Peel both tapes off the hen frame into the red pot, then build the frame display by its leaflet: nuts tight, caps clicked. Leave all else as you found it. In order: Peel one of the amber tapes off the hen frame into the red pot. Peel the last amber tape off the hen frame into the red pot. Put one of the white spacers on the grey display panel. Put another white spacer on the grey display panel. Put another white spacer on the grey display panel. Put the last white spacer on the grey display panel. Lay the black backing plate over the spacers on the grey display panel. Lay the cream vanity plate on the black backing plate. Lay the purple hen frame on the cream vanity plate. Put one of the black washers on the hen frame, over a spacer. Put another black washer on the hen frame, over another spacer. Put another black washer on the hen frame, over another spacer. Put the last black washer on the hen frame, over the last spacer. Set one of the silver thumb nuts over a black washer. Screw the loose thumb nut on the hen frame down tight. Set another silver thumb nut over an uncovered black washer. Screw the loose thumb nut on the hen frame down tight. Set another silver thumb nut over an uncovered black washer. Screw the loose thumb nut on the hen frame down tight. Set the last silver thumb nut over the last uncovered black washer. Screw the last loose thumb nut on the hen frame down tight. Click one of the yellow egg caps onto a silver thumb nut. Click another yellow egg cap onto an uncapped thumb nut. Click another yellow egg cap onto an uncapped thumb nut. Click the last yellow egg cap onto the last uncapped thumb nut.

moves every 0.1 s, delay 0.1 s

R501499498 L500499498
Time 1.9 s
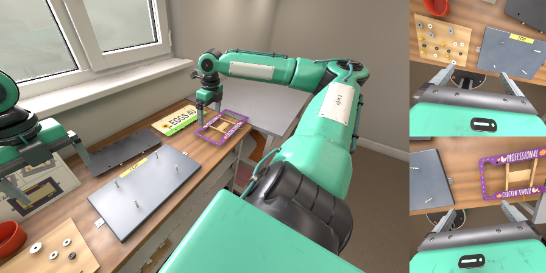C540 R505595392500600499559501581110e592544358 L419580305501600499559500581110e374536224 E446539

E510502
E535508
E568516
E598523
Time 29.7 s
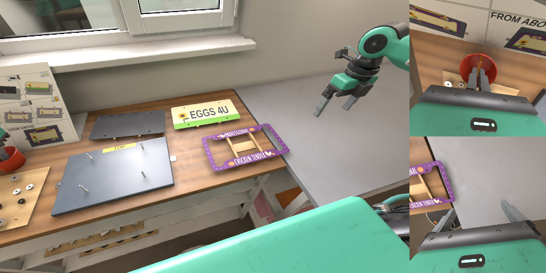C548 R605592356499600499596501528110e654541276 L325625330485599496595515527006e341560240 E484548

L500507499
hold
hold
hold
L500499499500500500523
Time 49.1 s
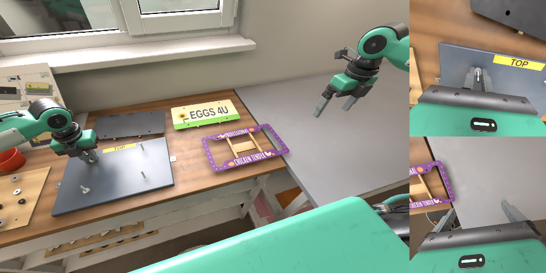C548 R605592356499600499596501528110e653541276 L399629331500600499596500527016e346561255 E484548

hold
hold
L499498499
L499487499
L499474499
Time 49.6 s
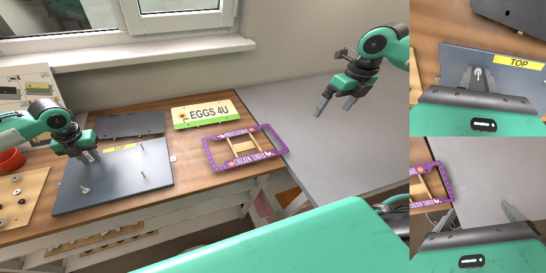C548 R605592356499600499596501528110e653541276 L398627331500600500596500527029e346560255 E484548

L498466497
L493466494
L479478486
L466491479e489495468
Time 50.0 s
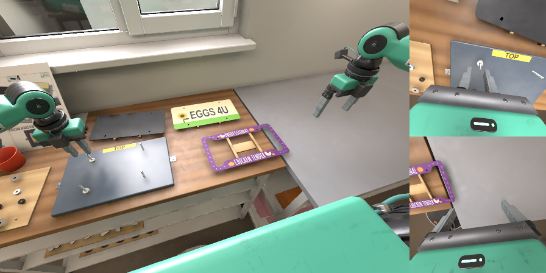C548 R605592356499600499596501528110e653541276 L396615330500600500596500527029e345557253 E484548

L459498475
L456499473
L456500473
L455500473500499500500
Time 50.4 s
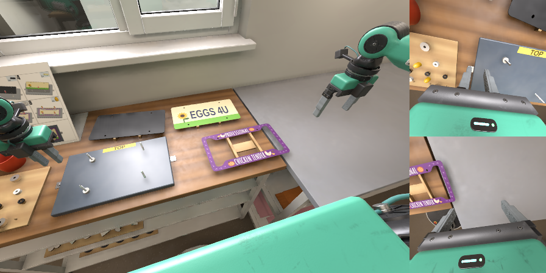C548 R605592356499600499596501528110e653541276 L375614317500600500596500527029e339556231 E484548

L456500474
L457501474
L460507475
L465513478
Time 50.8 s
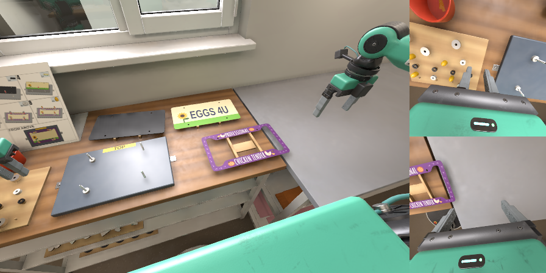C548 R605592356499600499596501528110e653541277 L356615306501600500596499528029e338558215 E484548

L478518486
L491520494e499501496
L497514499e500499501
L499507500
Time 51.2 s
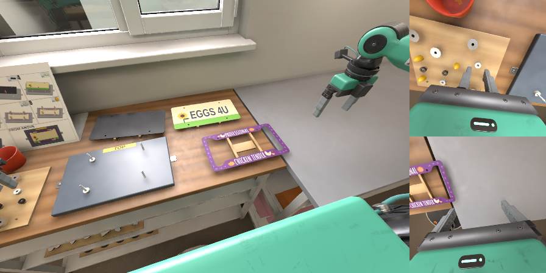C548 R605592356499600499596501528110e653541277 L350623303500600500596500528029e338559211 E484548

L501503499
hold
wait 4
L501499500
hold
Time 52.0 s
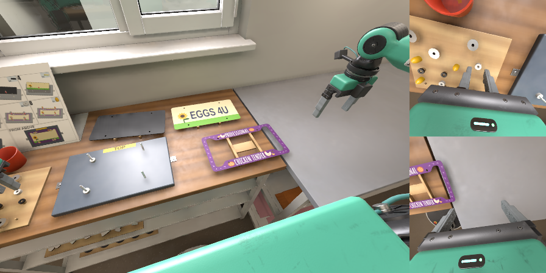C548 R605592356499600499596501528110e653541277 L350624303500600500596500528029e338559211 E484548

hold
hold
L500507499
L500515499
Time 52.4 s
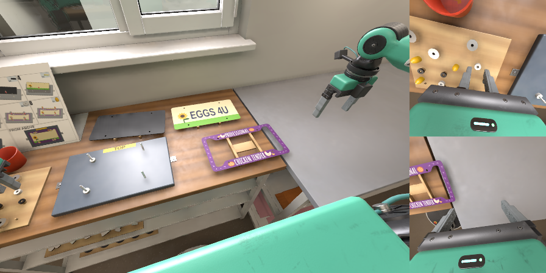C548 R605592356499600499596501528110e653541277 L350625303500600500596500528029e338559211 E484548

L500516500500501500500
L500512500
L500508499
L500504499
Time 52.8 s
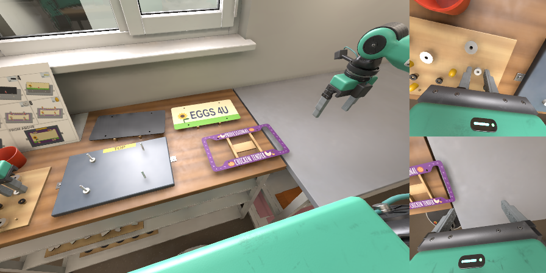C548 R605592356499600499596501528110e653541276 L350631303500600500596500527029e338560212 E484548

L500502499
hold
hold
L500500499500500500481
L500497499
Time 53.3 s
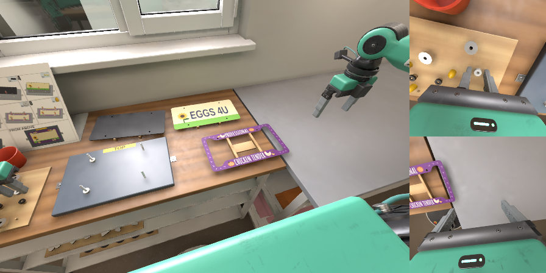C548 R605592356499600499596501528110e653541277 L350632303500600500596500527021e338560212 E484548

L500486499
L501472499
L506461501
L513457504
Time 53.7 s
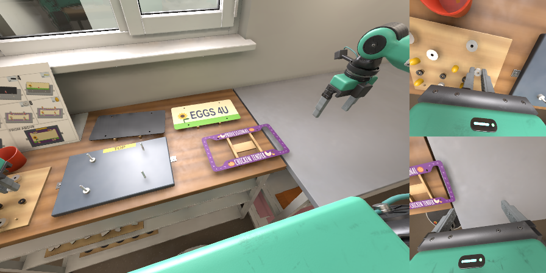C548 R605592356499600499596501528110e654541277 L351621303500600500596500527016e338559211 E484548

Re500502501 L526466511e500492517
L538479517e500492527
L545490520
L547497520
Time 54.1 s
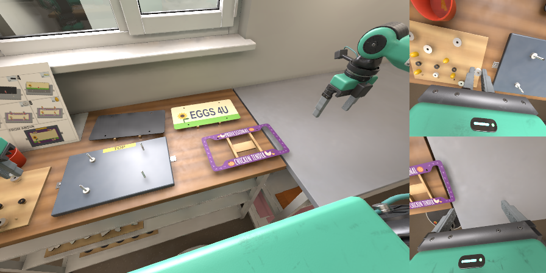C548 R605592356499600499596501528110e653541277 L366610310500600500596500527016e338556222 E484548

L547500520
L548500520
L547499520e508497541
L547499520e511496543
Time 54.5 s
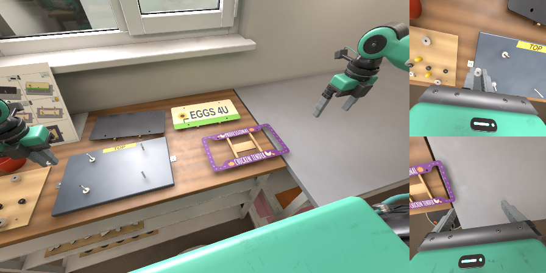C548 R605592356499600499596501528110e653541276 L387611319500600500596500527016e341556239 E484548

L547499520e513496543
L547499520e515498543
L546499520e518497543
L547500520
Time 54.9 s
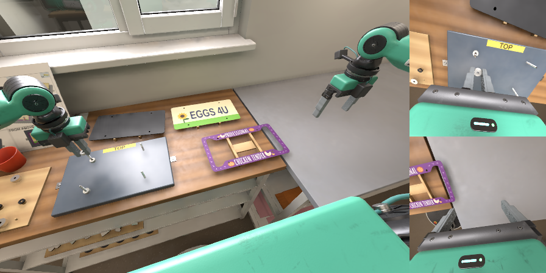C548 R605592356499600499596501528110e653540276 L408611329500600500596500527016e348554258 E484548

L547499520
L547499520
L546500519
L544499518e529498537
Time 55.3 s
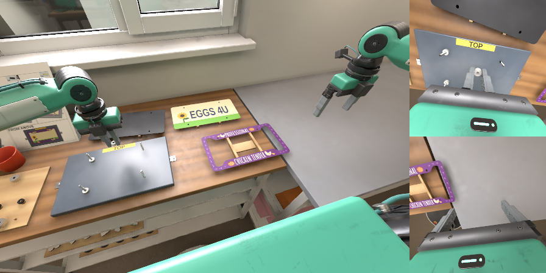C548 R605592356499600499596501528110e653540276 L429610338500600500596500527016e359553277 E484548

L535500514
L523501510
L513502505
L505502502
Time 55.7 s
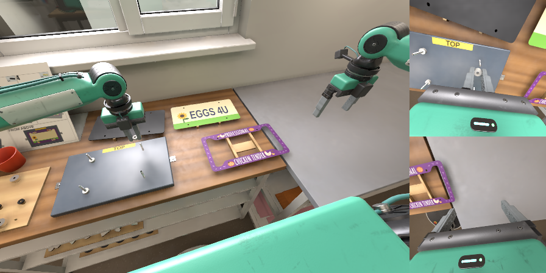C548 R605592356499600499596501528110e653540276 L441611343500600500596500527016e367553286 E484548

L501501500
L500500499
hold
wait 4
L498499498
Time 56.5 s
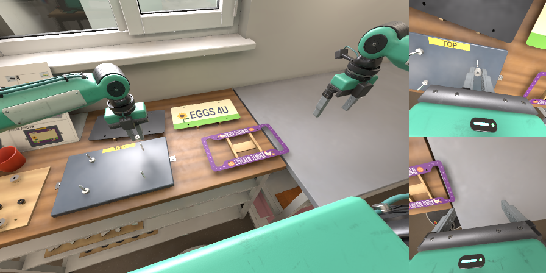C548 R605592356499600499596501528110e653540276 L441612343500600500596500527016e368554286 E484548

hold
hold
hold
L500508500
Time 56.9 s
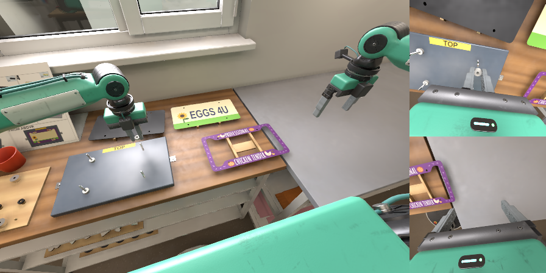C548 R605592356499600499596501528110e653540276 L441612343500600500596500527016e367554286 E484548

L500516500
L499517500
L499512499
L500507499
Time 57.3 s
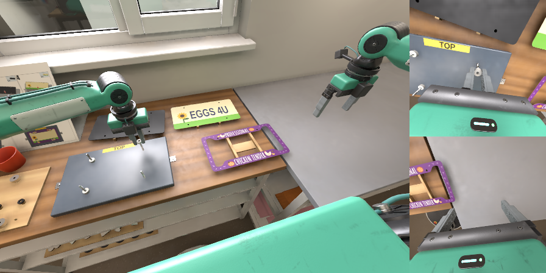C548 R605592356499600499596501528110e653540276 L441618343500600500596500527016e368557286 E484548

L500505499
hold
hold
hold
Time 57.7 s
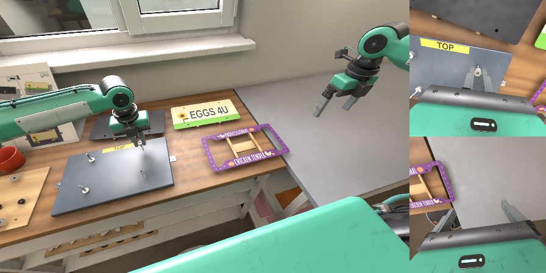C548 R605592356499600499596501528110e653540276 L441620344500600500596500527016e368558287 E484548

L499508499
L499516499e501505501
L499518499
L499514499
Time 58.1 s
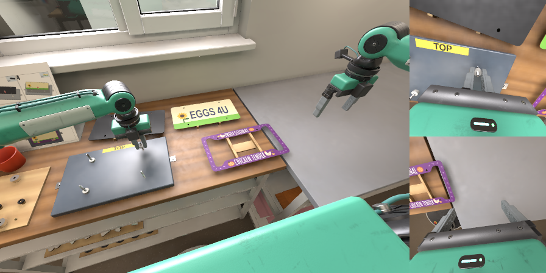C548 R605592356499600499596501528110e653540276 L441626344500600500596500527016e368560287 E484548

L500510499
L500506499
L499503499
hold
